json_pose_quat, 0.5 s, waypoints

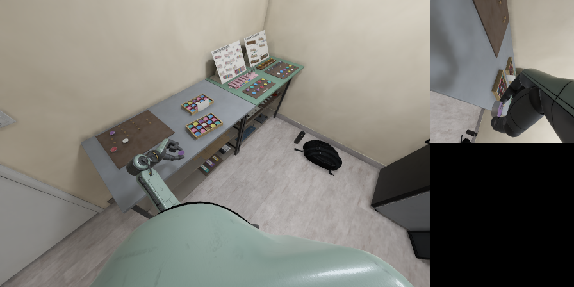R 599 2 966, 0 -77 -64, 100 0 0, 19, tips 20 29 149, 20 81 150, 8 54 76, -13 52 67. Base. Head -20 52. Camera 99 -26 1635, 58 -21 -79, -34 -94 0
{"arm": {"position": [0.599, 0.002, 0.966], "rotation": [0.300, 0.641, 0.640, -0.298], "gripper": 0.019, "thumb": [0.020, 0.029, 0.149], "index": [0.020, 0.081, 0.150], "middle": [0.008, 0.054, 0.076], "ring": [-0.013, 0.052, 0.067]}, "base": [0.000, 0.000, 0.000], "head": [-0.350, 0.906]}

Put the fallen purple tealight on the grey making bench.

{"arm": {"position": [0.600, 0.002, 0.965], "rotation": [0.299, 0.641, 0.640, -0.299], "gripper": 0.005, "thumb": [0.020, 0.036, 0.147], "index": [0.021, 0.074, 0.148], "middle": [0.009, 0.053, 0.077]}, "base": [0.130, 0.000, 0.001], "head": [-0.348, 0.907]}
